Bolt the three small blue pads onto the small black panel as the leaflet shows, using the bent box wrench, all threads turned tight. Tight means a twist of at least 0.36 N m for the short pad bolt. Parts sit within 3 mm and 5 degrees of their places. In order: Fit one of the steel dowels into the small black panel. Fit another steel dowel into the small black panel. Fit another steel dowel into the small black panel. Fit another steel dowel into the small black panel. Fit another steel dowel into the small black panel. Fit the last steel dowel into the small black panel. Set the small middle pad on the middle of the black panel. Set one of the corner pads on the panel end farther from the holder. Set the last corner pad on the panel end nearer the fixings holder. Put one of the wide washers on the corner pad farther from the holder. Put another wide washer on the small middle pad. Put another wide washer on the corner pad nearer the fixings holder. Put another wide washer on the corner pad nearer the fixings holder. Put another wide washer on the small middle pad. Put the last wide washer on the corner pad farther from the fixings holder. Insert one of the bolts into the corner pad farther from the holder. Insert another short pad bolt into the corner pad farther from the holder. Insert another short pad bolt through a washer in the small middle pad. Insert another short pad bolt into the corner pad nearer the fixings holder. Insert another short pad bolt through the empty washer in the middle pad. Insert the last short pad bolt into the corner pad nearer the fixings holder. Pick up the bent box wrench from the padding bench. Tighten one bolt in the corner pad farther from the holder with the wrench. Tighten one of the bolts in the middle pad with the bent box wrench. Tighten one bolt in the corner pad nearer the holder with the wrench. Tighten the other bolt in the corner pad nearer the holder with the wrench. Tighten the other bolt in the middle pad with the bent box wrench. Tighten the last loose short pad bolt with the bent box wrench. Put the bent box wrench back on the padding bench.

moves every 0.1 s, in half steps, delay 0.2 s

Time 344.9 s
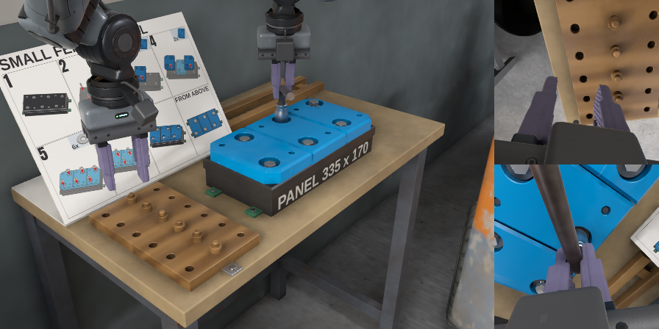C529 R516598496500600508400500500013e602522509 L454603423500600500589500546040e466499354

hold
hold
R500498506
R497492532492500500500
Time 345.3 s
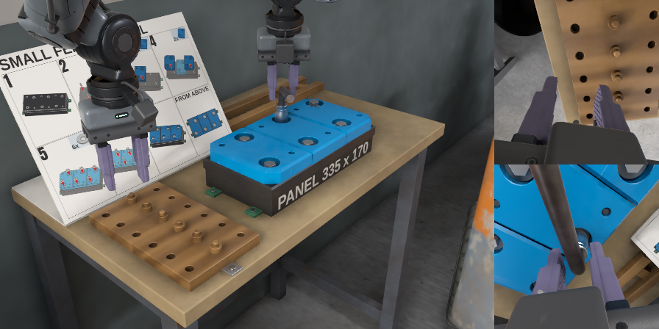C529 R516598495500600508400500499028e602522509 L454603423500600500589500546040e466499354

R499488558484498501472
R512488563489498500500
R524488552
R547490524
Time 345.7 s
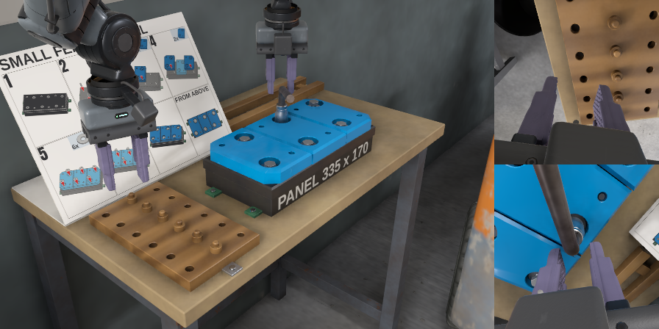C529 R516597504500600500400500499028e605521495 L454603423500600500589500546040e466499354

R570494484
R559498437
R526498405
R475500400
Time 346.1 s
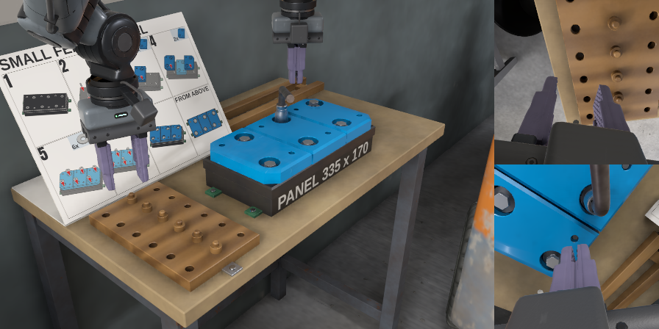C529 R528595505500600500400500499000e616517496 L454603423500600500589500546040e466499354

R438500413
R447500449
hold
hold
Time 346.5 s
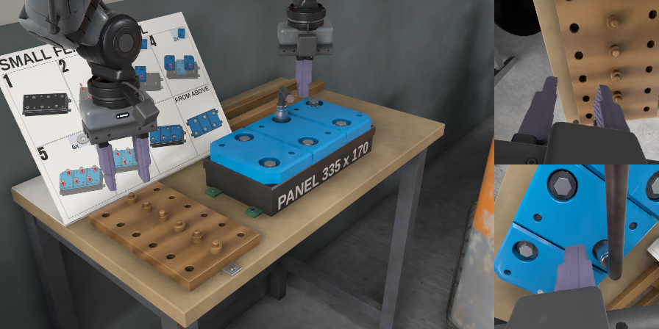C529 R521595485500600500400500498000e607520505 L454603423500600500589500546040e465499354

hold
R483498497
R470500498
R446500507
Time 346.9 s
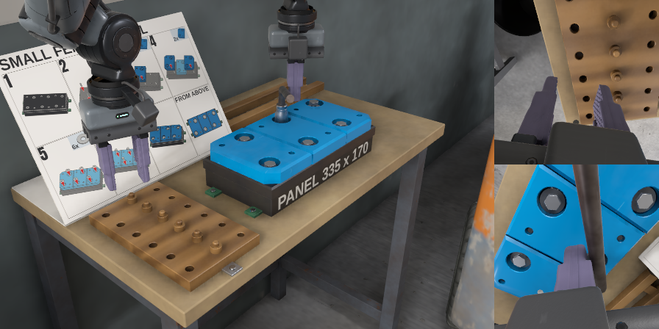C529 R521595484500600500400500499000e606521504 L454603423500600500589500546040e466499354

R427500524500498500500
R423498564500496500500
R443498603500496500500
R500500617500496500500
